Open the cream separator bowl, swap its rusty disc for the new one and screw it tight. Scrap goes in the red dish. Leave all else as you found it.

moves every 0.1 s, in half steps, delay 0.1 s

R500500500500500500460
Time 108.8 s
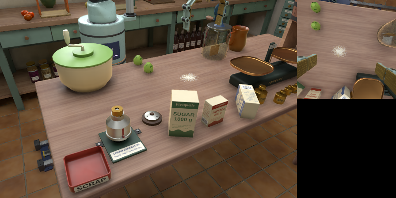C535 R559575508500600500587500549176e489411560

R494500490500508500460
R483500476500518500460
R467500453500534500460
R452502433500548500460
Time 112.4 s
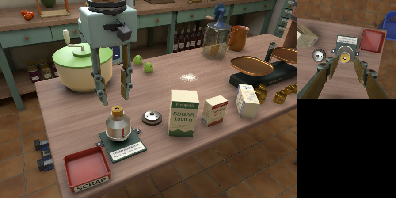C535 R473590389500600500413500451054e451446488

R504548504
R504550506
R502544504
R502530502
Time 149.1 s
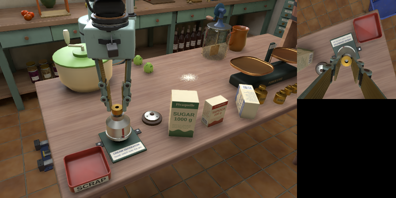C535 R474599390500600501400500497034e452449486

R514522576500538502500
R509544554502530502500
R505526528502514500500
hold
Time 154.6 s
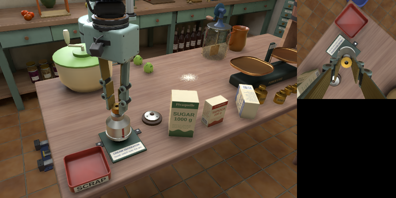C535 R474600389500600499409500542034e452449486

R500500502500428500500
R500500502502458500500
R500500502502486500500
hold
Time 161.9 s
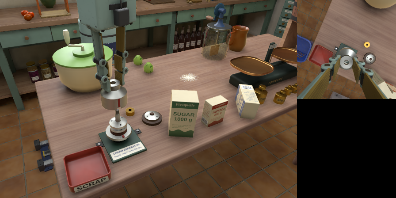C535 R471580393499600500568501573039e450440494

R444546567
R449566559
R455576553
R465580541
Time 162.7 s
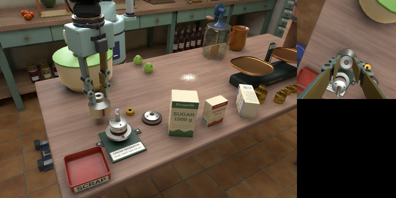C535 R454608413500600500568500573039e442437495

R500540500
R500528500
R500522500500500500516
R500510502
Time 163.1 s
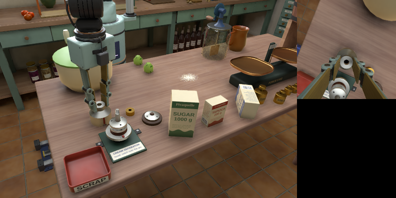C535 R454616413499600500568500573039e443443490

hold
hold
R500500500
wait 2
R500484500
R502468498500500500519
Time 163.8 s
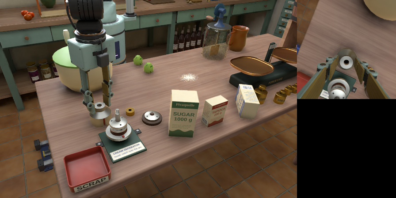C535 R454617413499600500568500573055e443443489

R514448484
R527440467
R541436453
R549438445
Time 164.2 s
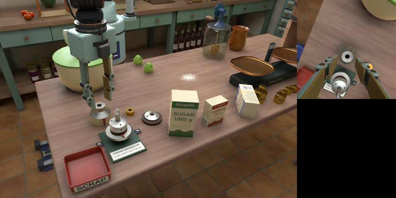C535 R456609411500600500568500573059e444440493

R555442437
R556452435
R554478435
R547512441
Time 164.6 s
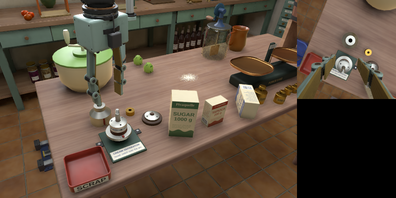C535 R468595398499600501568500573074e449442491

R529556463
R512584486
R502590498
R498578502
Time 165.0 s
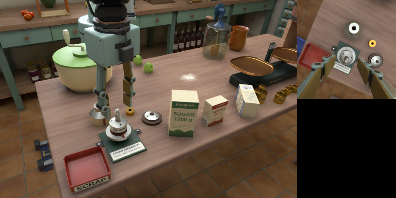C535 R475604389499600502568500573074e453453483

R500558500
R500542500
R500522500
hold
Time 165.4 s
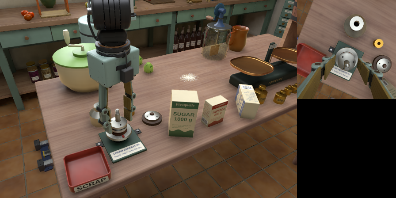C535 R475617389499600501568500573074e454459479

hold
R500500500500500500460
R500500500500500500460
R500500500500500500460
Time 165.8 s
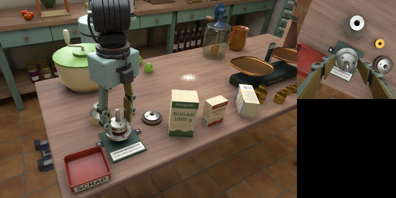C535 R474618389499600501568500573074e454459479

R500500500500500500460
R500500500500500500460
R500500500500500500490
R500500500500500500490
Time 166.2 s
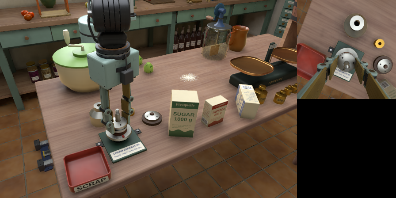C535 R474618389499600501568500573054e454459479

R500500500500500500490
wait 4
R500482500
R500460500
R500438500
R500428500
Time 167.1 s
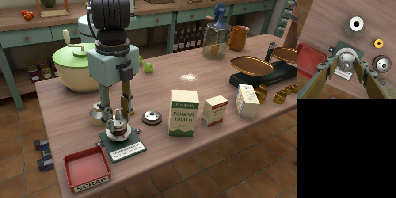C535 R474614390499600500568500573053e454457480

R500424500
R496422500
R478436499
R458454495
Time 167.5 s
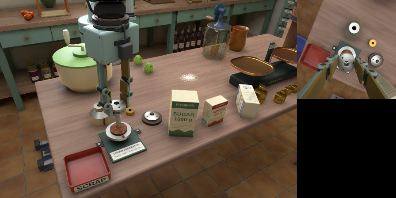C535 R474598390499600500568500573053e452449486

R436504492
R422552488
R418584488
R422588492
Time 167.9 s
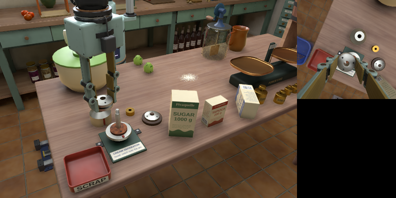C535 R462597388500600501568500573053e446448485

R430584492
R436584494
R446576495
R454568495
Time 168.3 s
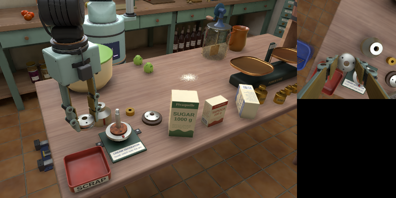C535 R447615386500600502568499573053e438457477

R468554495
R478546499
R488534500
R496524500498500502517
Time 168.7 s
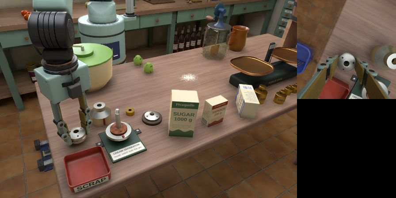C535 R439628385500600501568499573053e434464472

R500514500
hold
hold
hold
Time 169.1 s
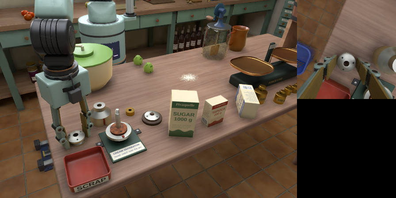C535 R439631385499600500568500573071e434466471

hold
R500482500
R502462500500500500503
R508434502
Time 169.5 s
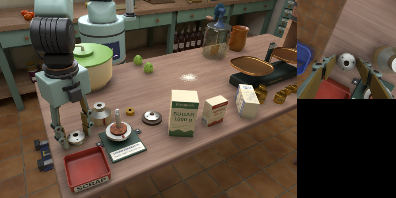C535 R439629385499600500568500573071e434465471

R518422502
R538412505
R554412507
R570418508
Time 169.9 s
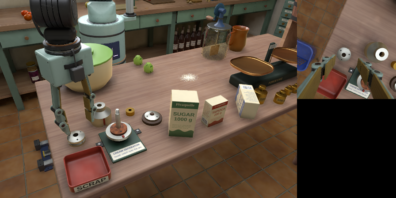C535 R443615386499600500568501573074e436456478

R578424508
R584434510
R588446510
R588478510
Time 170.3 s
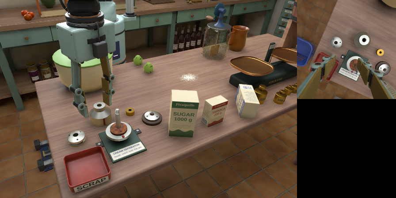C535 R461597388498600500568501573074e444448485

R580518508
R550564505
R518592502
R500600500
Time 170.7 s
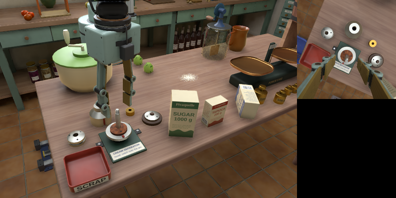C535 R475603390498600501568501573074e453450485

R498586500
R500562500
R498546500
R498524502
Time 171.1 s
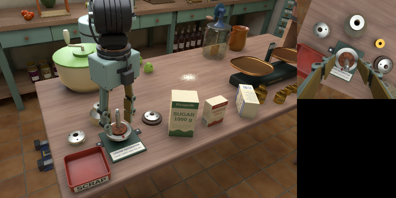C535 R475619389499600501568500573074e455459478

hold
hold
R500498500500500500460
R500500500500500500460
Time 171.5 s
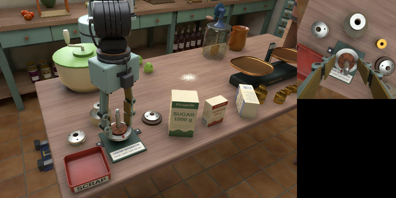C535 R474621390499600500568500573074e455461477

R500500500500500500460
R500500500500500500460
R500500498500500500460
R500500500500500500490
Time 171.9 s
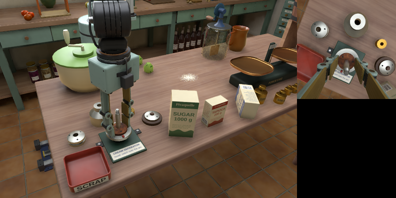C535 R474621390499600501568500573054e455461477

R500500500500500500490
R500500500500500500490
hold
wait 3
R500482500
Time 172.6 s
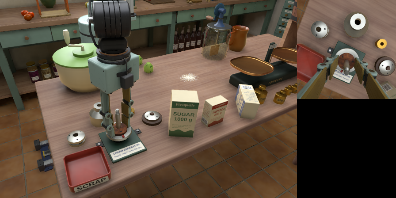C535 R474621389499600501568500573053e455461477

R500462500
R500440500
R500430500
R500424500
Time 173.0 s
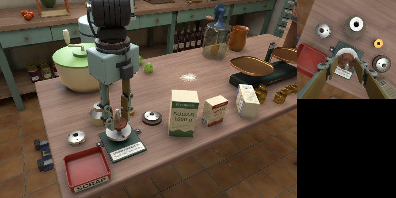C535 R474612390499600500568501573053e454457480

R500424500
R498420496502494500500
R494422488502488500500
R477460459500482500500
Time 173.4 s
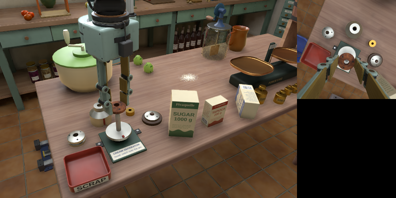C535 R474598389499600500567501574053e453449486

R462514429500478500500
R454558415502476500500
R454572419500478500500
R458578423496478500500
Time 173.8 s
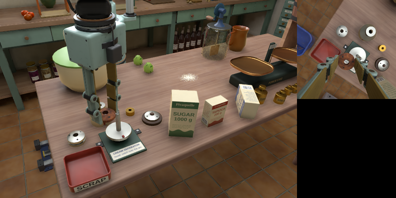C535 R466598375499600503553498585053e449457479

R460580425494476500500
R462576433494478500500
R467566441494482500500
R475550455494486500500
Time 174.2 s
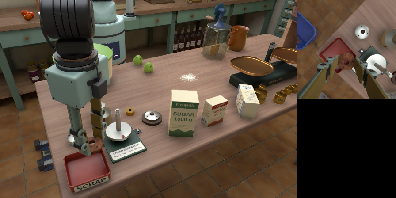C535 R458613361499600502539498592053e445476466

R481536466496490500500
R492520482
hold
hold
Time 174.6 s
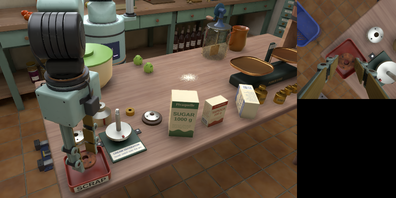C535 R455620355499600501534499594053e443486461

hold
R500518500
R500532500
R500544500
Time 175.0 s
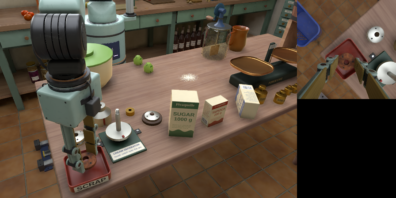C535 R455622355499600500534500594053e443486461

R500540502
R500532500
R500522500498498500512
R500510500
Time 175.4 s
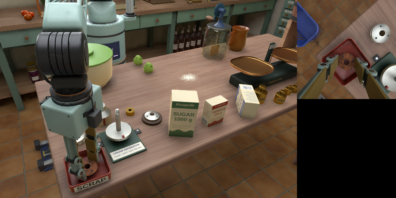C535 R455629355499600500533500594053e443490459

R500504500500500500500
hold
hold
hold
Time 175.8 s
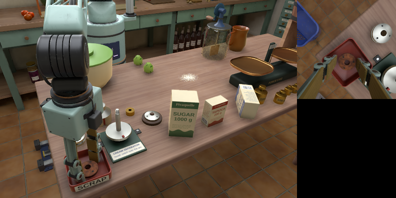C535 R455630355499600500533500594066e443491459

hold
R500482500
R500462502500500500508
R502434506
R508418510500498500500
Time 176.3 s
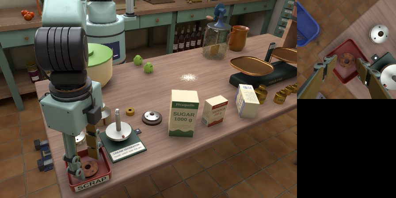C535 R455625355499600500533500594066e443489460

R521410526500496500500
R533412541
R545422559502496500500
R552430567
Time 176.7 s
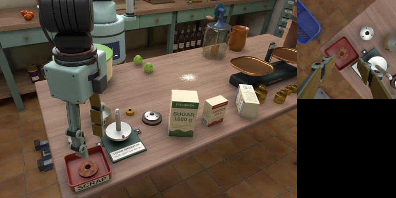C535 R460607362499600498531502595074e445474467

R558444575504496500500
R562458579504496500500
R564476583504496500500
R566490584504496500500
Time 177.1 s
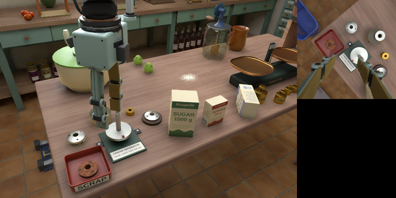C535 R471597375499600498529502596074e451457479

R566508584504496500500
R564524584504496500500
R562540581504496500500
R560550577504496500500
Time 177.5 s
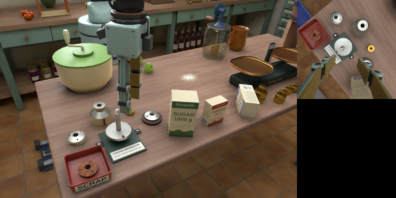C535 R486599395499600498526502597074e459448489

R556562571504496500500
R552566567504496498500
R543564555502496498500
R535560545502496498500
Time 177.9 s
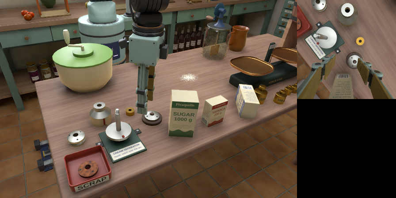C535 R498612410499600499523501597074e467447492

R525546533
R519534524
R510516512
R502506504
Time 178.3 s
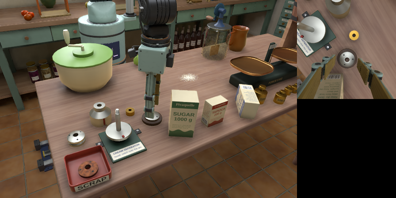C535 R503621416499600500521501598074e472450491

hold
hold
R500516500
R500530500
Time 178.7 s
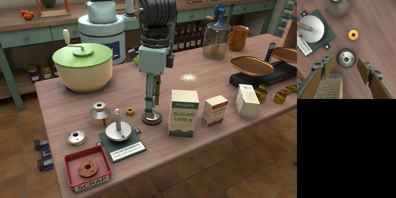C535 R503621416499600500521500598074e473450491

R500536500
R498530500
R500516500
R500506500
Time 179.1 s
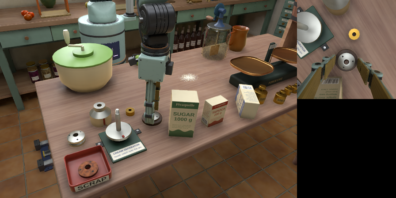C535 R503628416499600500521500598074e474454488

hold
R500500500500500500460
R500500500500500500460
R500500500500500500460
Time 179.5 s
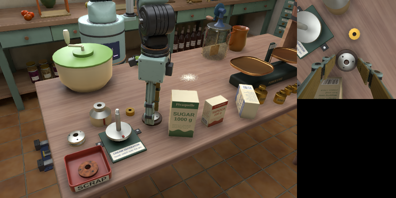C535 R503628416499600500521500598074e474454488

R500500500500500500460
R500500500500500500460
R500500500500500500490
R500500500500500500490
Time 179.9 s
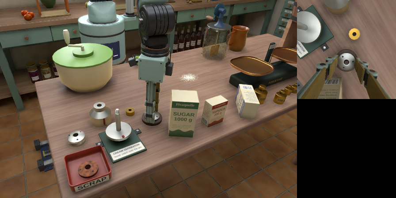C535 R503628416499600500521500598056e474454488

R500500500500500500490
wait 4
R500484500
R500464500
R496438498500508500500
R492424490500518500500
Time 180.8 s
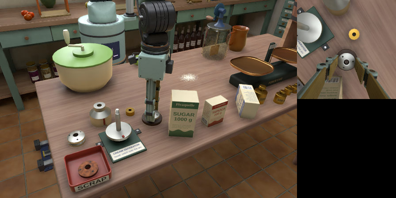C535 R503625416499600500521500598056e473452490

R475418477502524500500
R461418463502528500500
R449428449502530500500
R441438443502532502500
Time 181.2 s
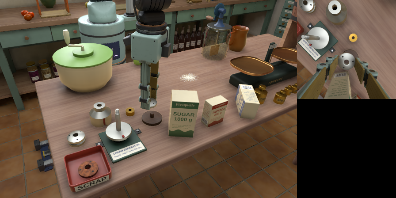C535 R498608412500600500537500593056e467444495

R434454436500530502500
R430466434500530502500
R434482438498526500500
R443496445498522500500
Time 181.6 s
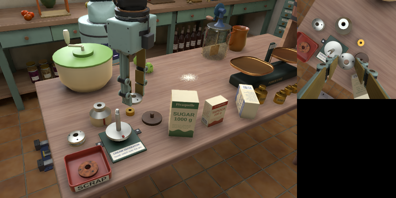C535 R485597399500600501557499582056e458445491

R455504459498518502500
R469506471498514502500
R484506484
hold
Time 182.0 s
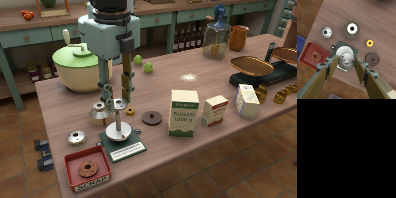C535 R475597390500600501567499574056e453449486

hold
hold
R500510500
R500522500
